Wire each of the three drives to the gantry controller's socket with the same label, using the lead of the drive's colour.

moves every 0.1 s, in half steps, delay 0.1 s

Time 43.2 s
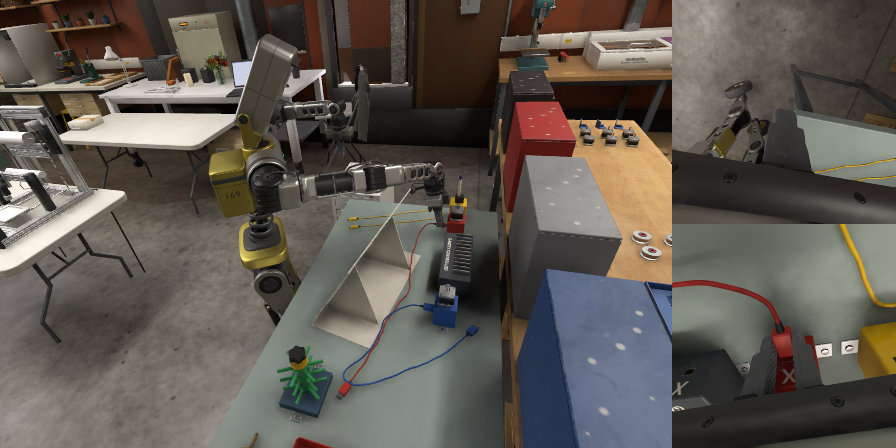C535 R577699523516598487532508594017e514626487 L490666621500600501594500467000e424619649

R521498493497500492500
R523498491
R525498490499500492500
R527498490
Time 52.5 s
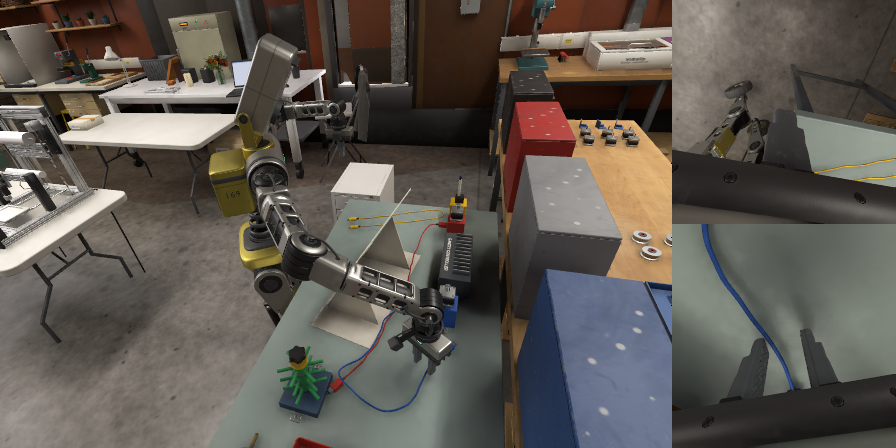C535 R536704383500600500439500580034e471621398 L490666621500600501594500467000e424619649

R556462536500502500500
R563468541500504500500e550488525 Le500500502
R558472540e550488527
R547478530500502500500e542494522
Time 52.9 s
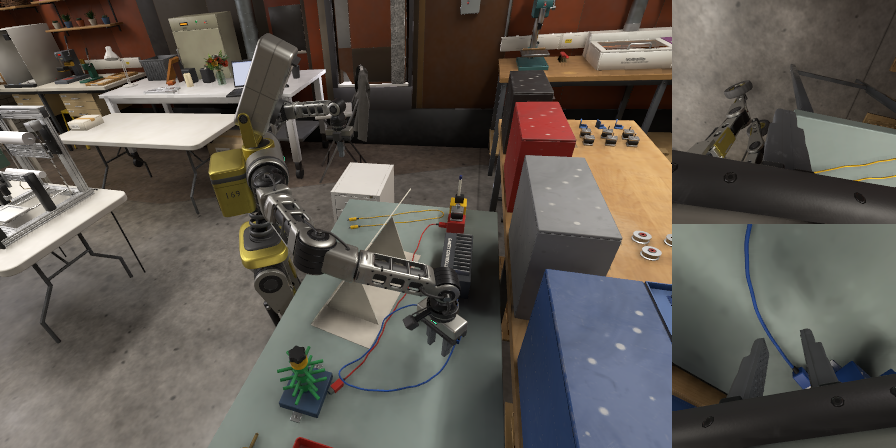C535 R547695390500600500441500581034e479620402 L490666621500600501594500467000e424619649

R531488520500502500500e527498516 Le500498502
R516492512e513498508
R505498505e504498501
Re500500498
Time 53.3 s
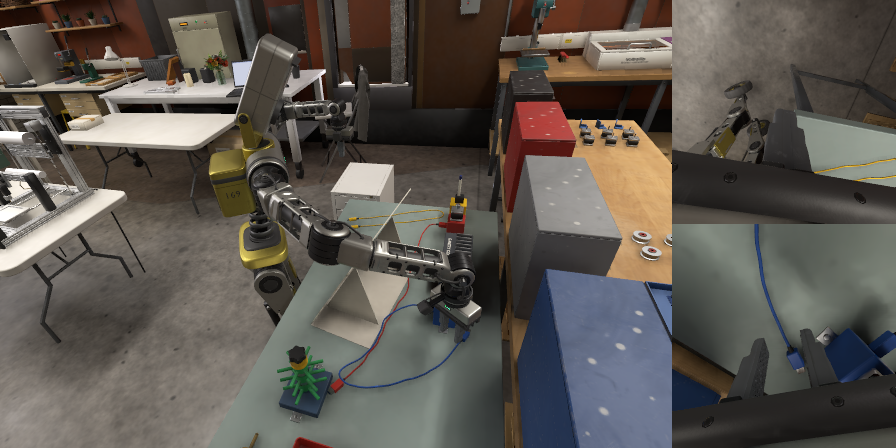C535 R554692395500600500442500582034e485619406 L490666621500600501594500467000e424619649

hold
hold
R504502501500496498500
R509506505500490498500
R516512512501484496500
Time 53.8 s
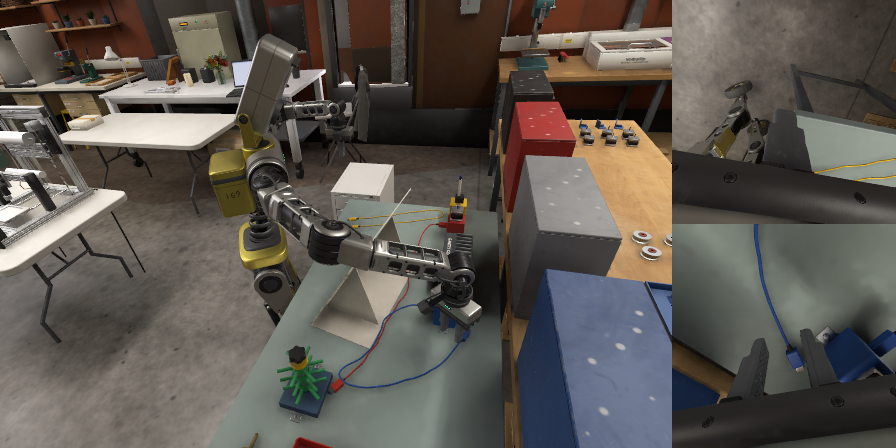C535 R555692396500600500441500581034e485619406 L490666621500600501594500467000e424619649

R523518517501476494500
R527520520501472492500
R529520520501470492500
R529520520501470492500
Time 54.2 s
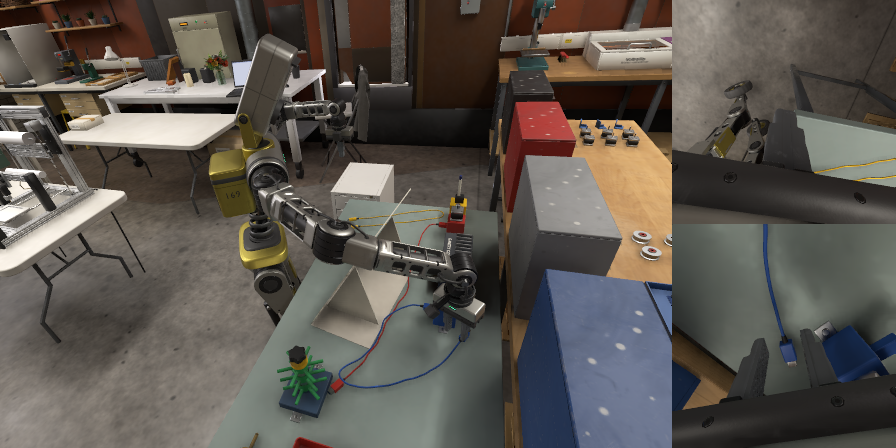C535 R559695399504600501429503570034e488620408 L490666621500600501594500467000e424619649

R527522520501470492500
R525520519499472492500
R520520513499478492500
R512524510501488496500
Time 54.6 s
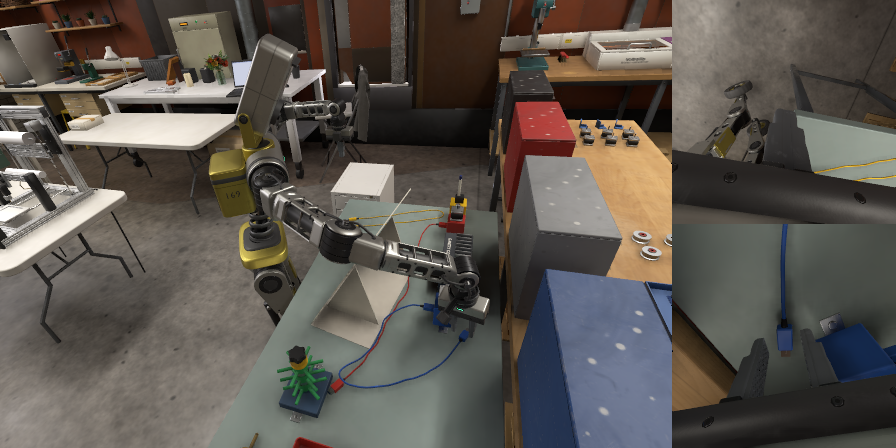C535 R565700403510599503415507552034e491623411 L490666621500600501594500467000e424619649

R505530505
R502530500
R500524500
R500512500
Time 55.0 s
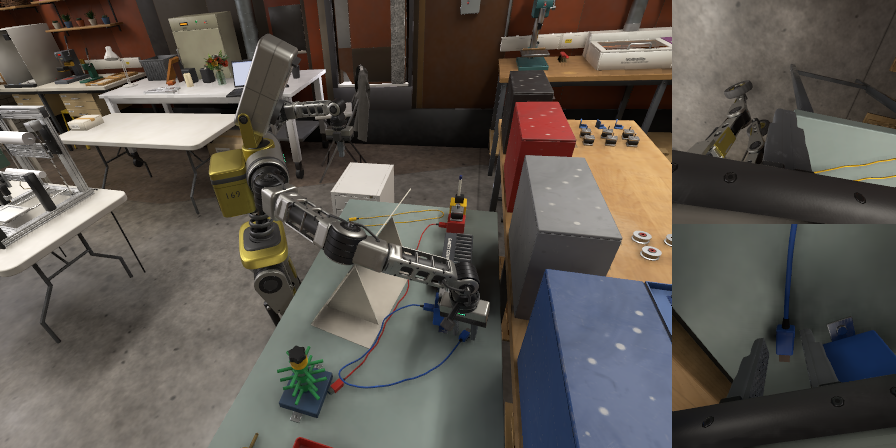C535 R567706405512599504413508548034e494626413 L490666621500600501594500467000e424619649

hold
hold
R500500500500498500466
hold
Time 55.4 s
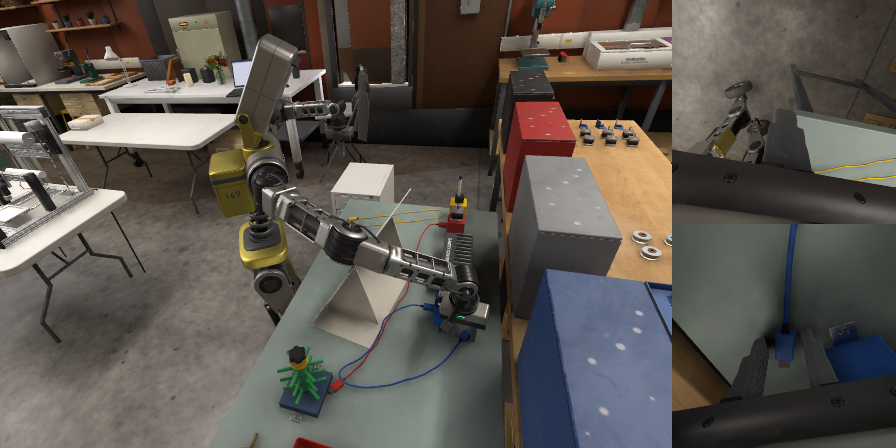C535 R567708405512599504413508548034e494627414 L490666621500600501594500467000e424619649

hold
hold
hold
hold
R500486500e495488497
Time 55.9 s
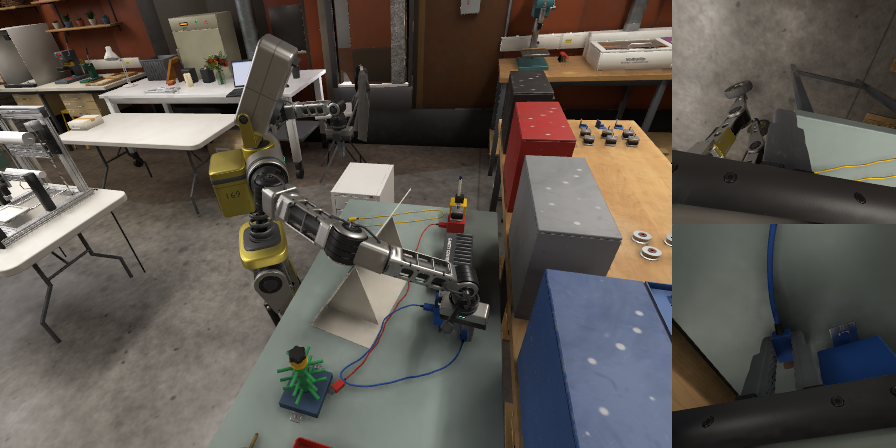C535 R567708405512599504412508547017e494627414 L490666621500600501594500467000e424619649

R497468496498502500500e493474491
R486452486496510503500
R468444476495518507500
R437446481492526511500
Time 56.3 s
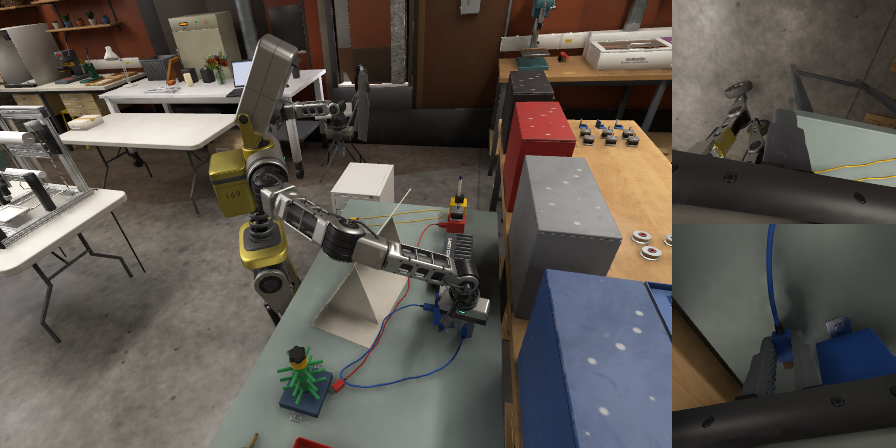C535 R566701403511599502414509550017e492623411 L490666621500600501594500467000e424619649

R409456497490530514500
R396470521490534514500
R399484545490534516500
R429494567492532515500
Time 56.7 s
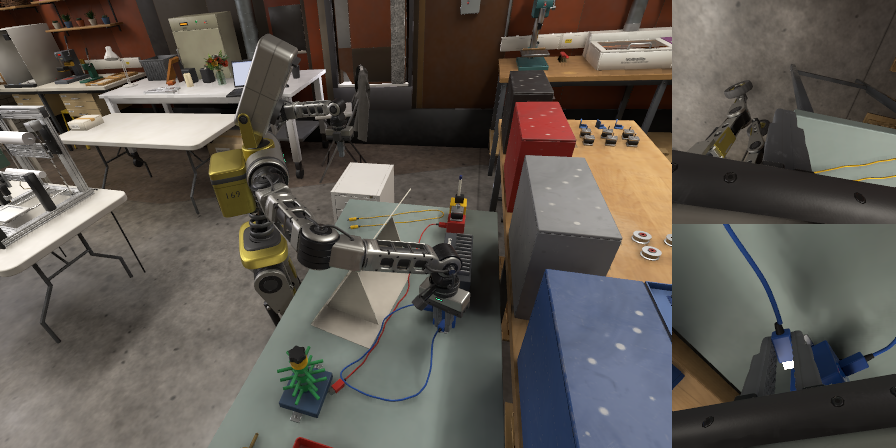C535 R548692403502600494426506567017e477618401 L490666621500600501594500467000e424619649

R462498584496532513500
R490500598498532512500
R512500607499532510500e564488537
R527500613501532508500e578486549
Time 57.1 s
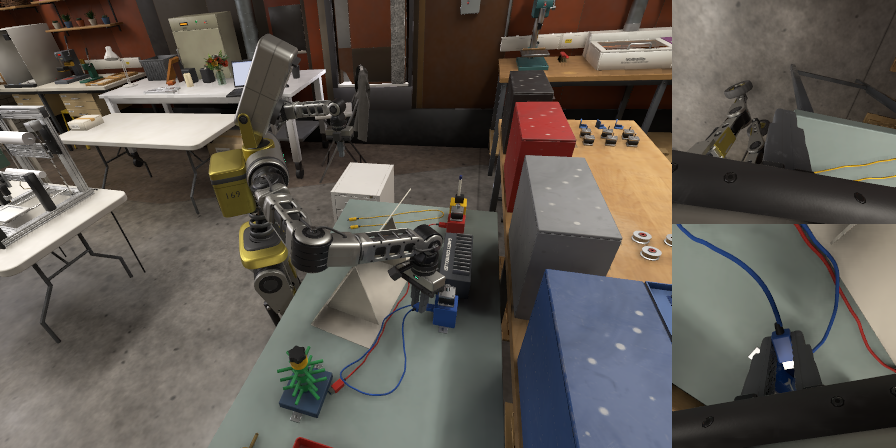C535 R538691420491599490444503583017e478618401 L490666621500600501594500467000e424619649

R535500614501532508500e581492559
R539502616501534506500e579494567
R539504616501534504500
R541502611500532502500
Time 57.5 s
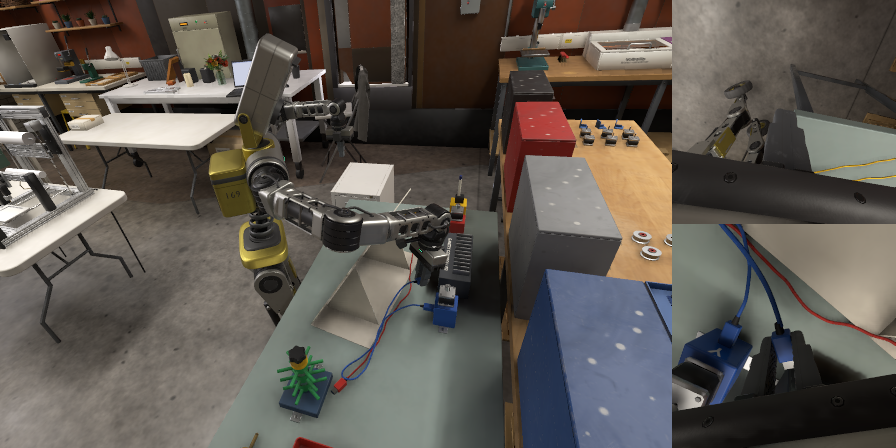C535 R545691445482598493466500594017e495616414 L490666621500600501594500467000e424619649

R538504608502534500500
R535508600501536494500
R531510588502536488500
R524514565502532484500e517496530
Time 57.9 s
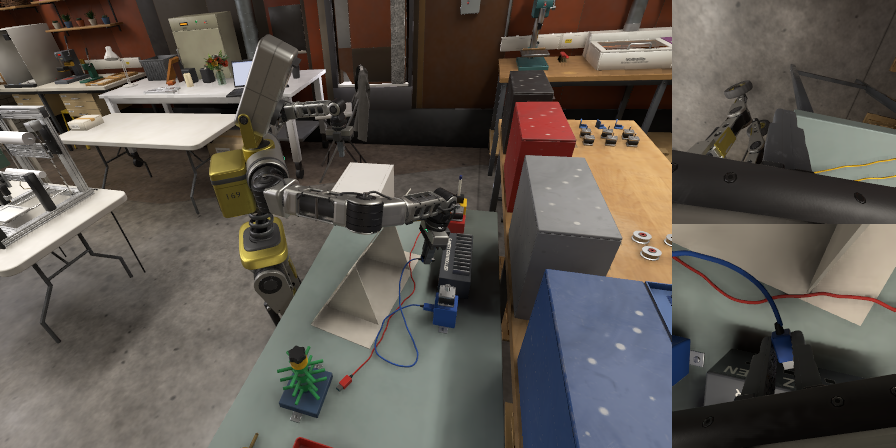C535 R553692469482598498492500600017e507617429 L490666621500600501594500467000e424619649

R517518546499530482500e509494517
R513520532499526482500
R509522523497524482500
R509518517497522482500
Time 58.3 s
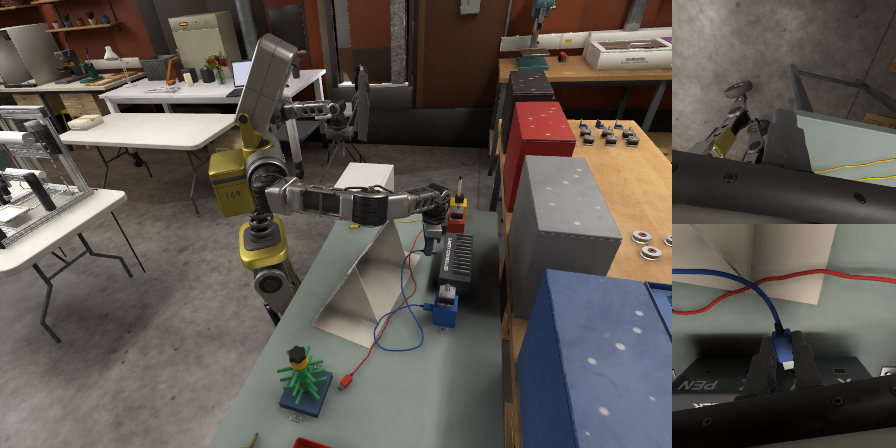C535 R557696481494600501515500599017e510617434 L490666621500600501594500467000e424619649

R508514515498520484500
R505510509496516488500
R505508505497512490500
R505504503
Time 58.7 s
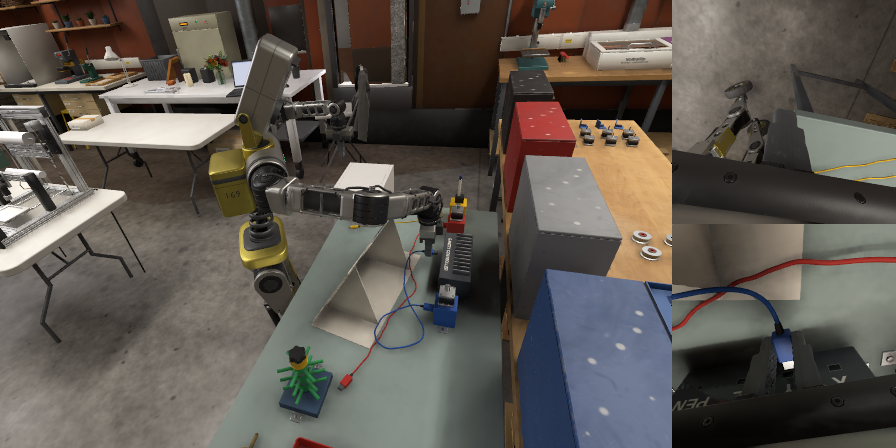C535 R559699484506600498529500596017e510618435 L490666621500600501594500467000e424619649

R500500502500502498500
hold
hold
R503502492501500506500
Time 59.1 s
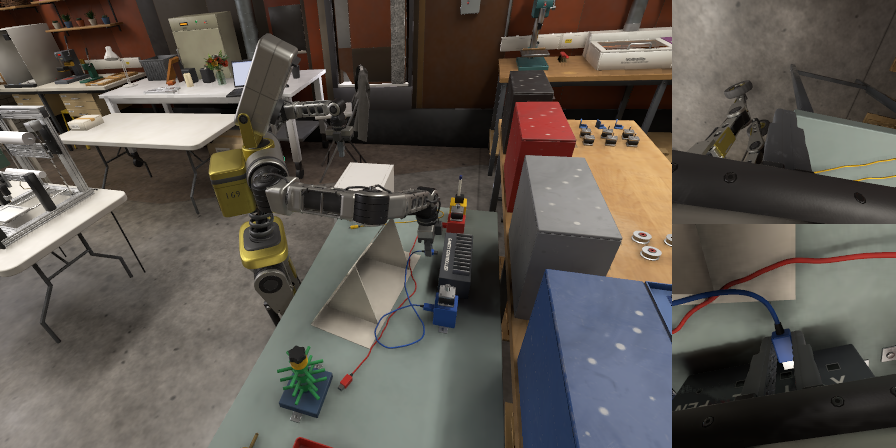C535 R559700484508600498532500595017e510618436 L490666621500600501594500467000e424619649

R506504483503500510500
R510504484
R515502490
R514500496498500500500
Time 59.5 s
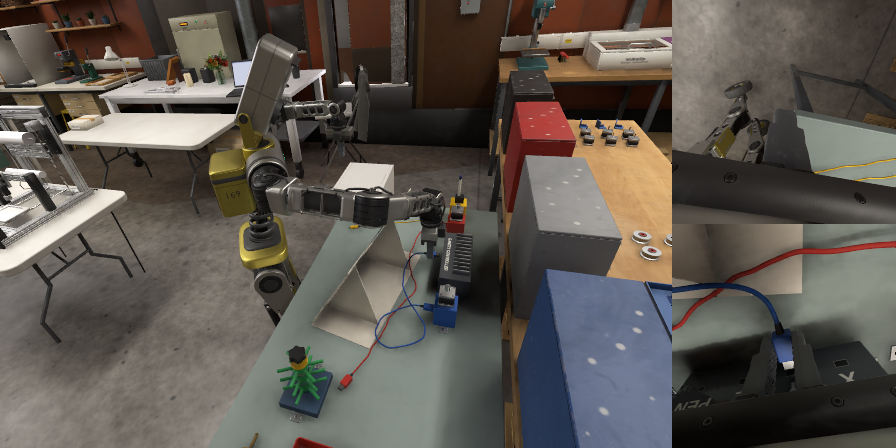C535 R560700482504600499532500595017e510619435 L490666621500600501594500467000e424619649

R514500496
R514500496
R515498494
R517498493499502496500
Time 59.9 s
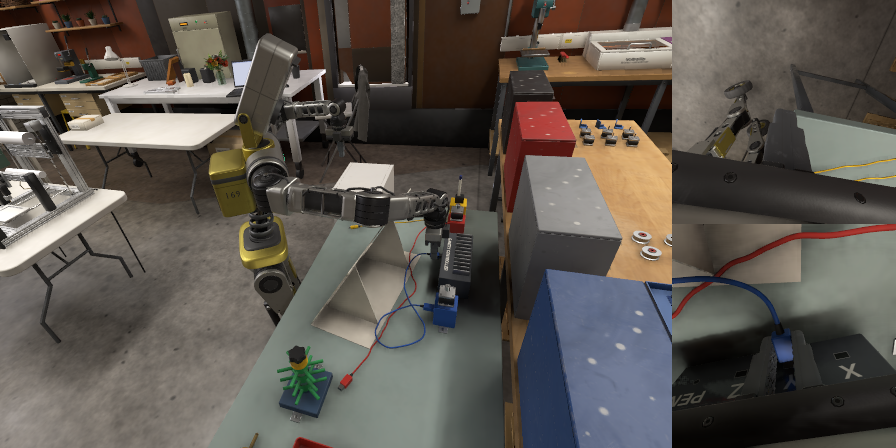C535 R563700481503600498532500595017e511619437 L490666621500600501594500467000e424619649

R521498493499502494500
R523498491499500492500
R527498490
R529498490497502492500
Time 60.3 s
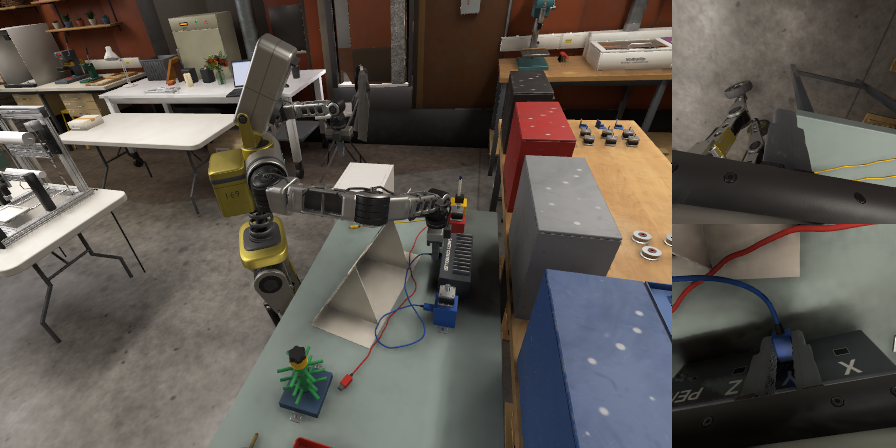C535 R564700481504600498532500595017e511620438 L489666621500600501594500467000e424619649

R529498490497502490500
R527498490
R521498491
R515498494501500496500
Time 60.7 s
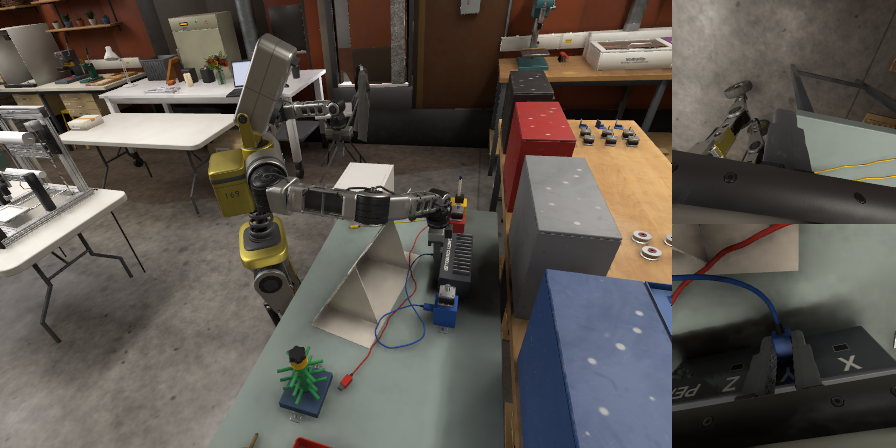C535 R565701480505600497532501595017e511620438 L489666621500600501594500467000e424619649

R507498495502500498500
R502498498500500500500
R496498499500500500500
hold
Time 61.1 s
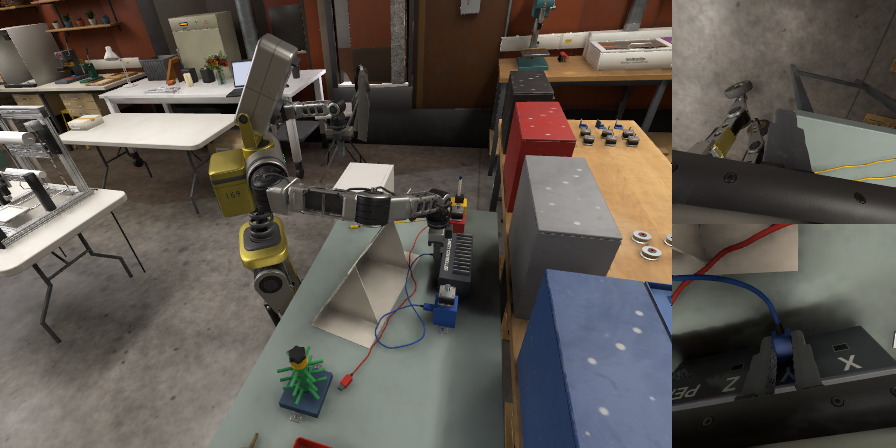C535 R565701480505600498532500595017e511620438 L490666621500600501594500467000e424619649

R496498501500500502500
hold
hold
R496498499500500502516
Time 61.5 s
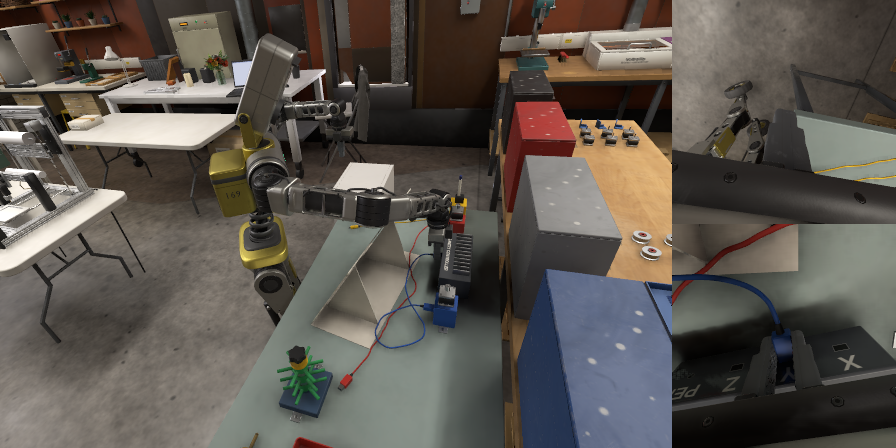C535 R565701480505600499532500595017e511620437 L490666621500600501594500467000e424619649

hold
R498498500
hold
hold
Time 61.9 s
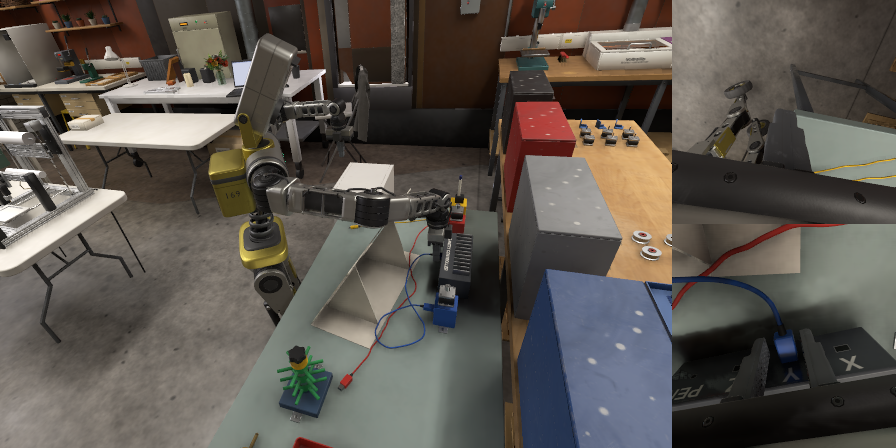C535 R565700480504600499532500595033e511620437 L490666621500600501594500467000e424619649

hold
R496486501
R490472499500502500500e497478490 Le500500502
R485464482503510508500
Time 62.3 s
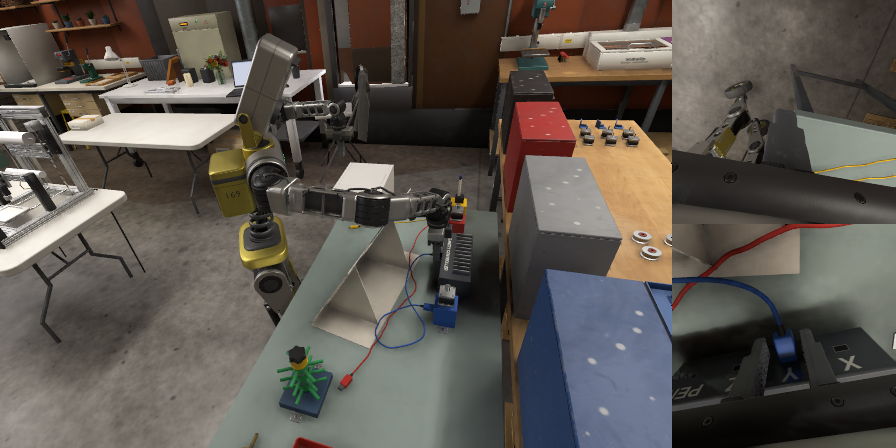C535 R564699480504600499532500595033e511620437 L490666621500600501594500467000e424619649

R478464461506520515500
R465474442507528517500
R452486432508532513500
R446492421505538509500
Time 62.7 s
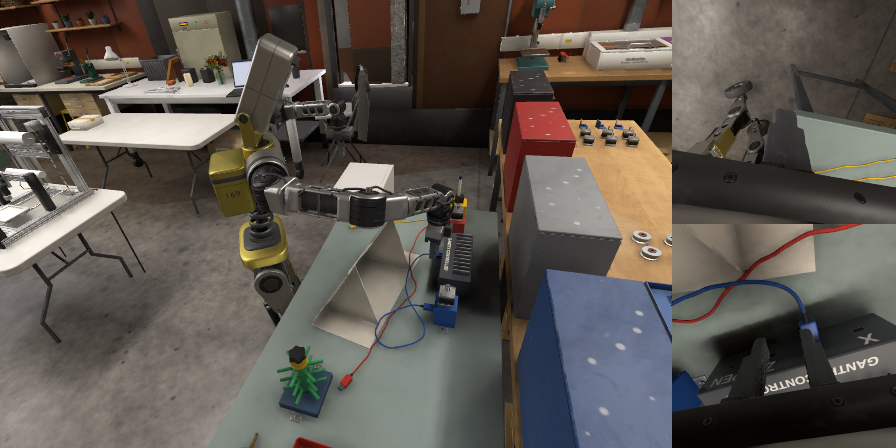C535 R559692473495600502545500589033e507616430 L490666621500600501594500467000e424619649

R443494413503542506500
R440494410503544504500
R438490410500544502500
R438488410498544500500
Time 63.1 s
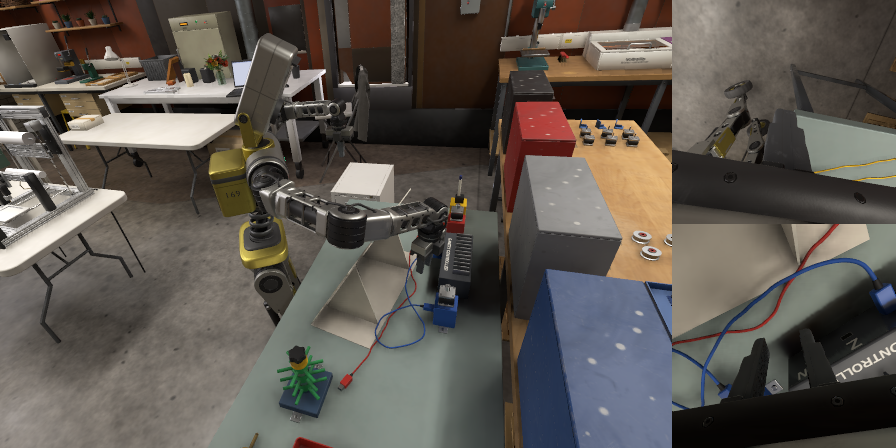C535 R547690454492599508570500571033e493616412 L490666621500600500594500467000e424619649

R438488410498544500500
R438486410498544498500
R436488410498544498500
R436488410498542500500e401524470
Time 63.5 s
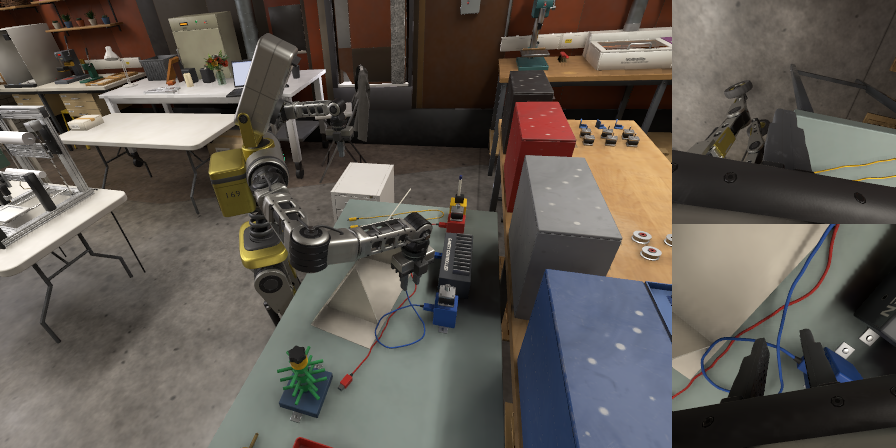C535 R533687434496600509590500544033e472618399 L490666621500600500594500467000e424619649

R436488410496544501500e404530480
R432494407496546501500e401532486
R429498403496548501500e402528494
R427506402496550501500e407524501
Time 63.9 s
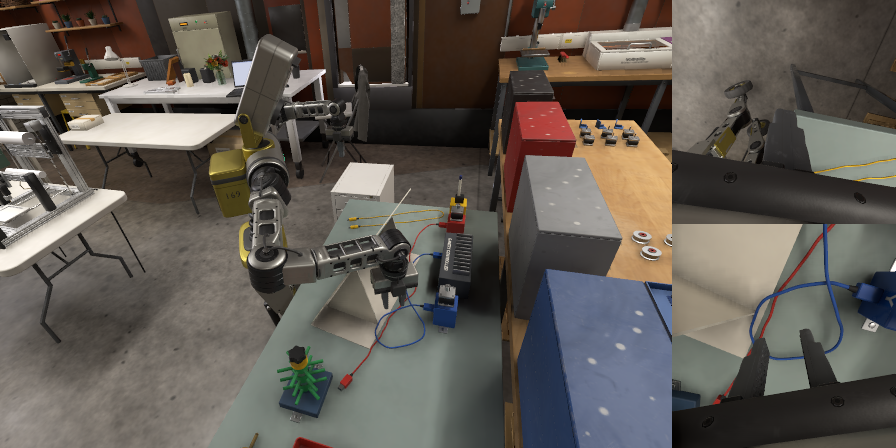C535 R519685414500600508599500511033e449624393 L490666621500600500594500467000e424619649

R428510405494550501500e414518507
R424516408492550503500e423514511
R422518412492550503500e429512514
R424520420492548503500e441506515
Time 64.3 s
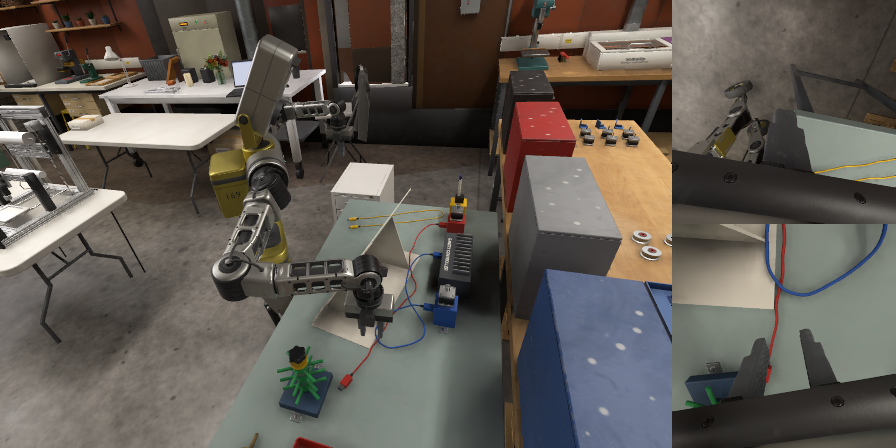C535 R503687393501600503596500473033e430629394 L490666621500600500594500467000e424619649

R431520429494542503500e448508516
R450514449494530503500
R469510468496518503500
R486504486498508502500
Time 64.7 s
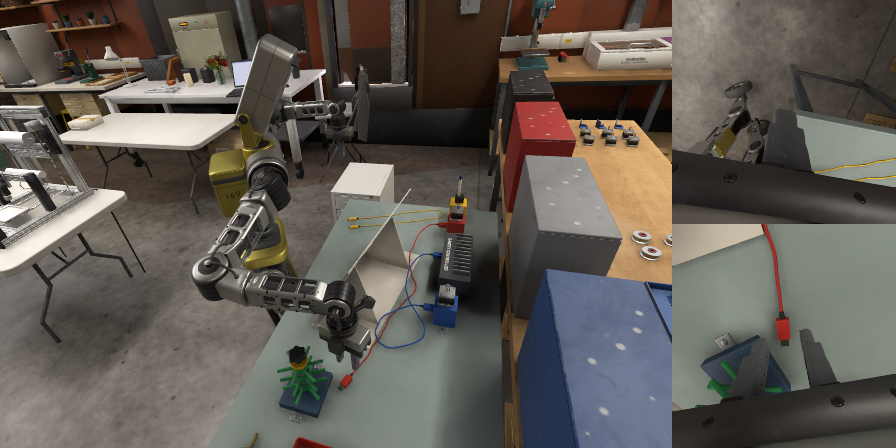C535 R488691378500600499583500445033e419630397 L490666621500600501594500467000e424619649

hold
R500500500500500500500
hold
hold
R502510502
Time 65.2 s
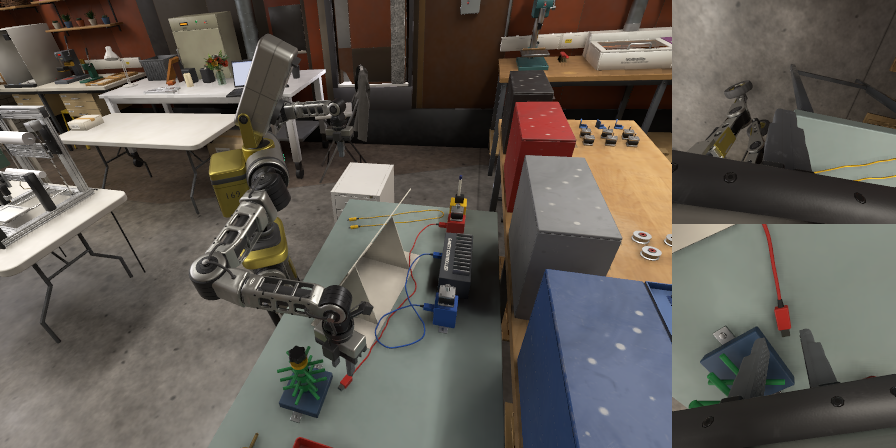C535 R486692376499600499581500442033e418630398 L490666621500600501594500467000e424619649

R503524504
R503540504
R503552504
R503550504e504516501
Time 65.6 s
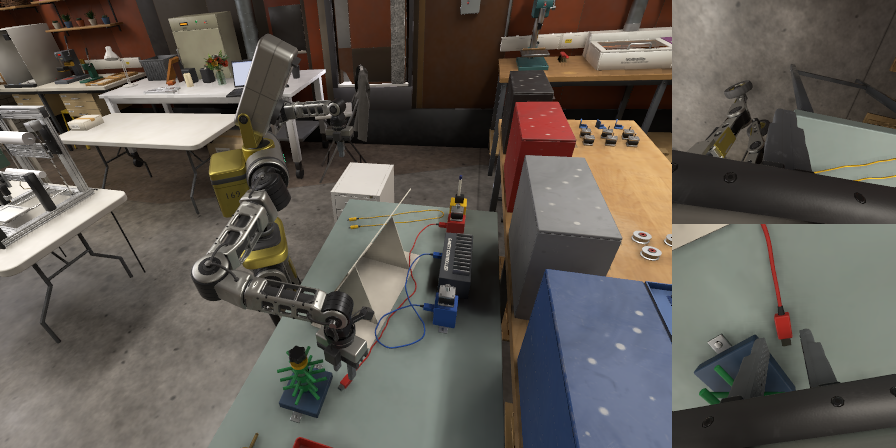C535 R487698377499600499581500442033e419631398 L490666621500600501594500467000e424619649

R500542502e504514501
R500532500
R500524500
hold
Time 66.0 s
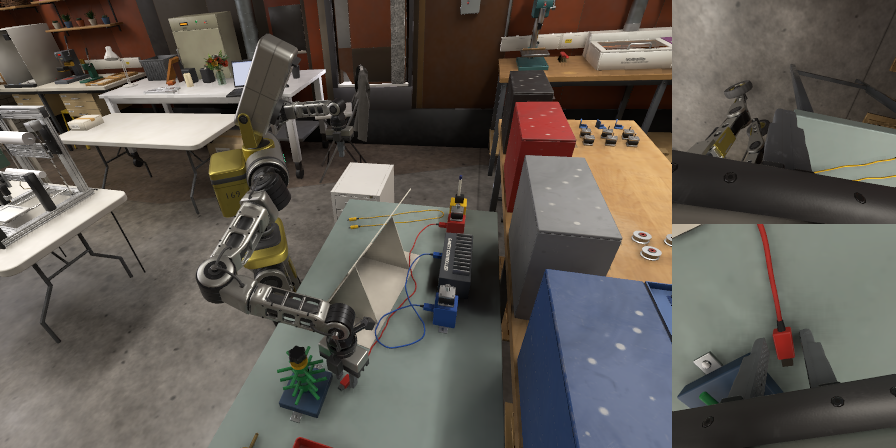C535 R487707377499600499581500442033e420633397 L490666621500600501594500467000e424619649

hold
R500500500
R500500500500500500467
hold
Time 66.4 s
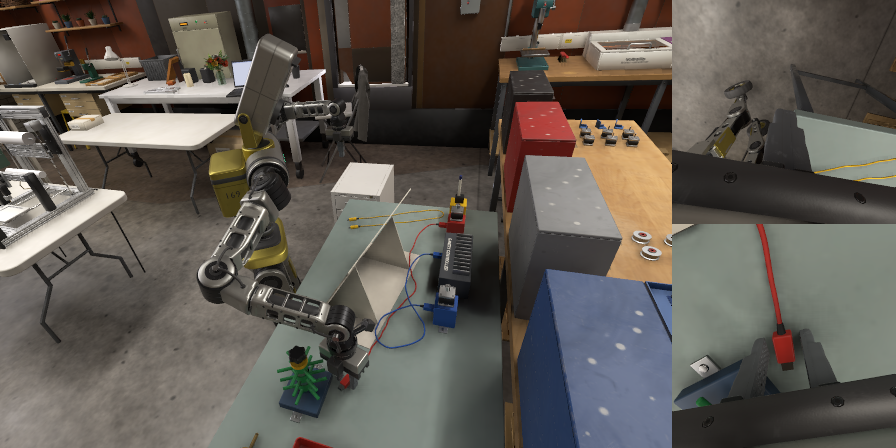C535 R487708377499600499581500442032e421633397 L490666621500600501594500467000e424619649

hold
hold
hold
hold
R502488500500494500500
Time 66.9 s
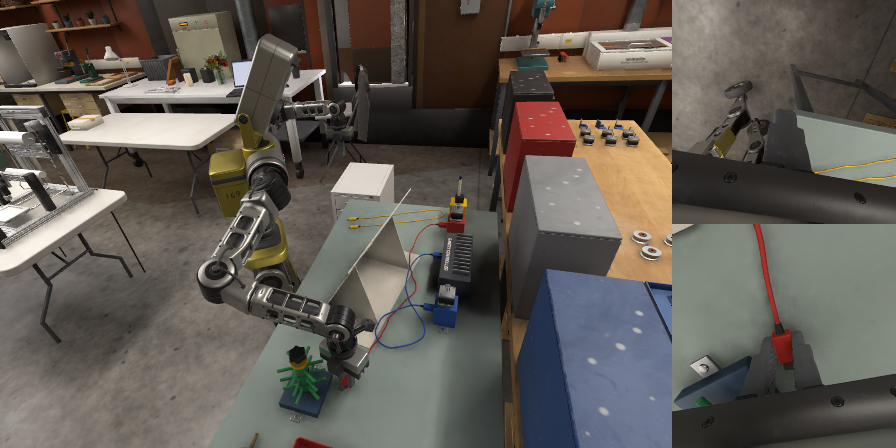C535 R487708377499600499581500442017e421633397 L490666621500600501594500467000e424619649

R508474499500488500500
R520466501500476500500
R535464501500462500500
R549466501500452500500
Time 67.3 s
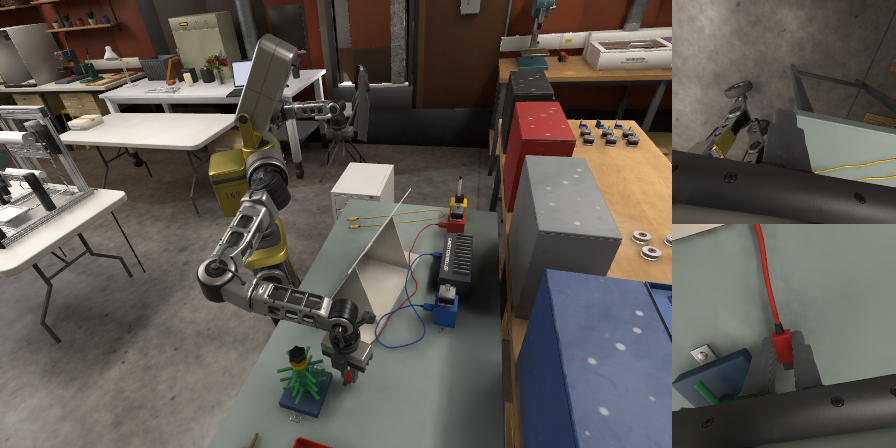C535 R490702377499600498589500454017e422632397 L490666621500600501594500467000e424619649

R557468504500446500500e549490487
R559470505500442500500e549492489
R558472510500442500500e551490490
R559476514500442500500e549488493
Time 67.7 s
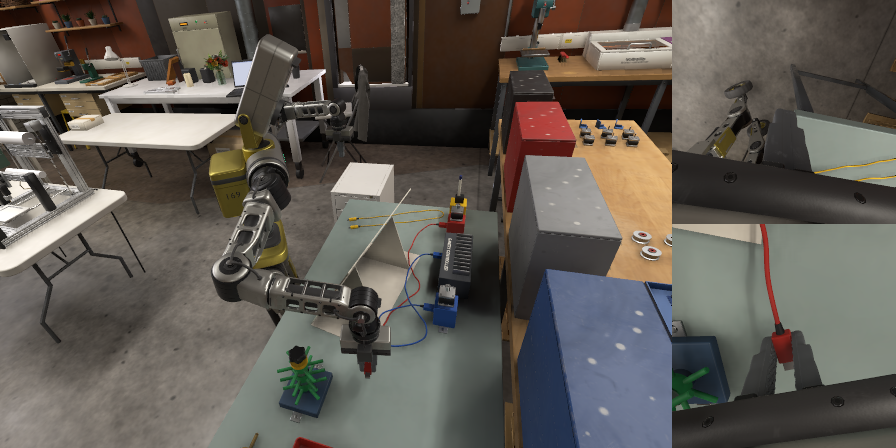C535 R502695378500600498600500494017e431629394 L490666621500600501594500467000e424619649

R556480520500442500500e546490495 Le500492500
R550484527500442500500e542492498
R549488533500442498500
R548492539500442500500
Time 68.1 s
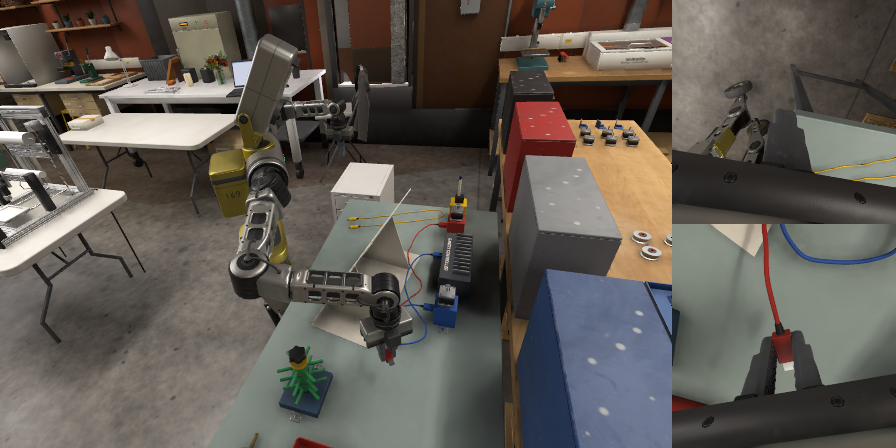C535 R514691383501600498593500537017e442627393 L490666621500600501594500467000e424618649

R545496544500442500500
R543496546500442500500
R542498550500444500500
R544498564500462500500
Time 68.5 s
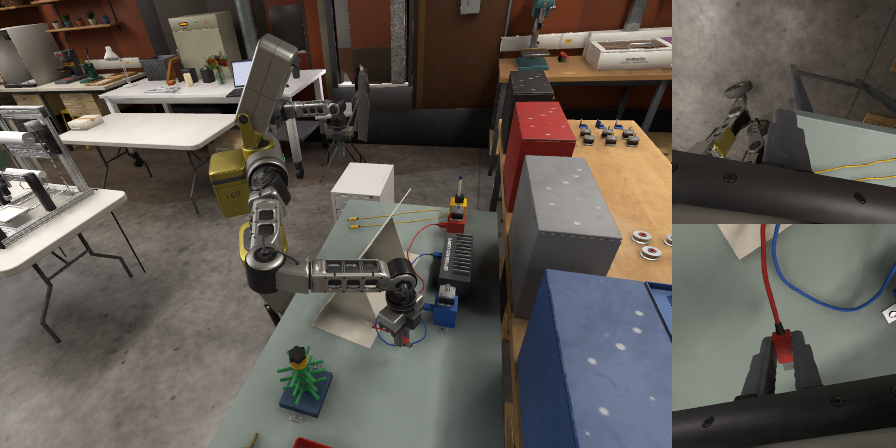C535 R524690393501600498568500574017e451624393 L490666621500600501594500467000e424618649

R546498578500482500500
R544500591
R540502597502502500500
R539502599502504500500
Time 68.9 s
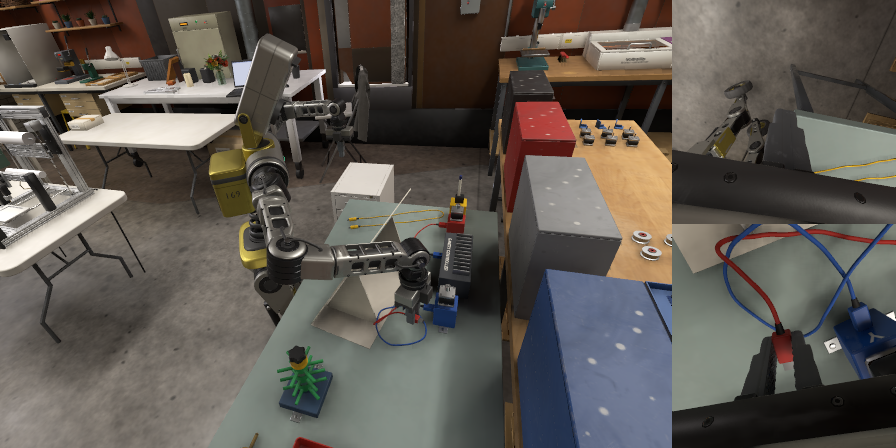C535 R534690411501600498557501582017e462620395 L490666621500600501594500467000e424618649

R539500601500504500500
R539500601500506498500e570482534
R539502601e573480540
R539502599502504500500
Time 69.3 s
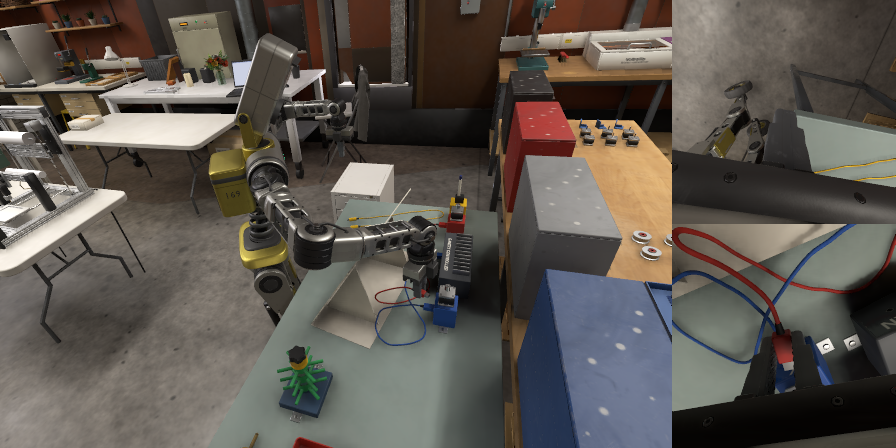C535 R542690433501600498560500580017e477617401 L490666621500600501594500467000e424618649

R539502599502504500500
R539502599500504500500
R537504600500506500500
R535506602500506500500e565494571
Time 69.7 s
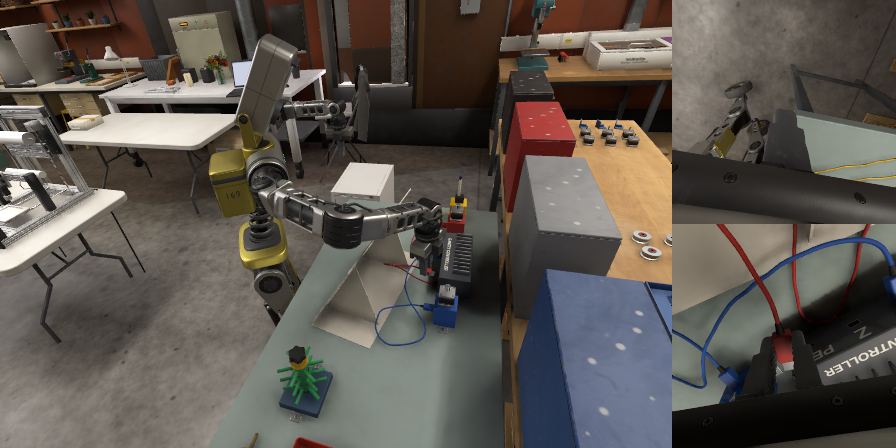C535 R550691455501600498563501578017e493614413 L490666621500600501594500467000e424618649

R535506602500508498500e557494573
R535506600500508498500e551500575
R533508600502508500500e548504582
R533512598502508500500
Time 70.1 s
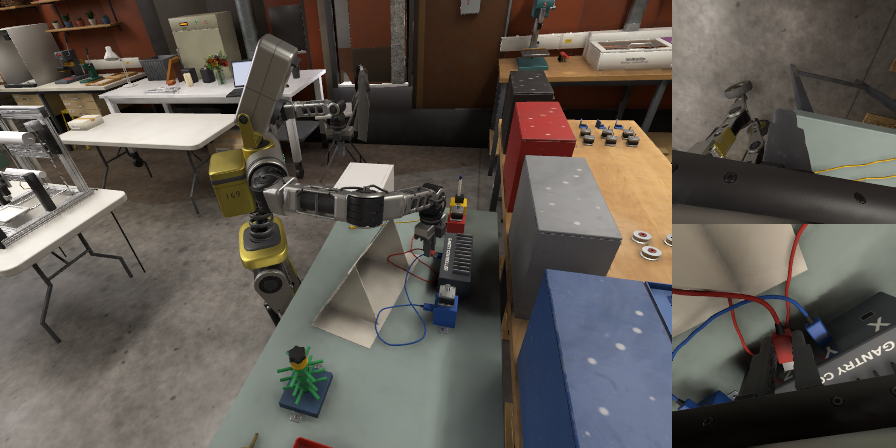C535 R558692478501600498567501574017e507614429 L490666621500600501594500467000e424618649

R527514587
R517516560500486498500
R507516533500466498500
R501518518500454500500
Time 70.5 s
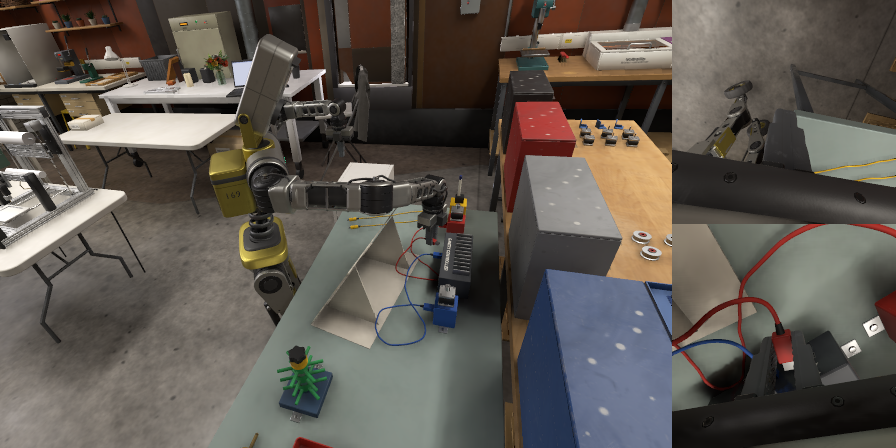C535 R563696494501600498563501577017e514617446 L490666621500600501594500467000e424618649

R500518514500452500500
R499516510502462500500
R497512508502472500500
R498506502500486500500
